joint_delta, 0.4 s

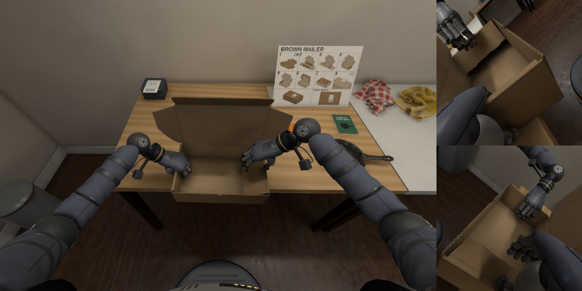R joints 30 36 -36 95 77 -78 -56, 476 -145 880, 1 2 -100, 3 100 2, 39, tips 18 34 121, 21 88 125, 4 88 125, -13 91 121, -27 92 108. L joints 27 29 -35 79 75 -76 -75, 488 153 797, 2 -3 -100, 5 100 -3, 3, tips 15 -38 123, 19 -56 124, 4 -57 123, -12 -57 120, -28 -56 109. Torso joints 761. Base. Head 0 52. Camera 120 0 1465, 62 0 -78, 0 -100 0

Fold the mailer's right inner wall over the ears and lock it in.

R491487485446486515467536t495457501i500494500m500494500r500492500l500492501 L499492501477508503489497t505469484i500516493m500506497r500501500l501501500 T498 B500500501 E499500
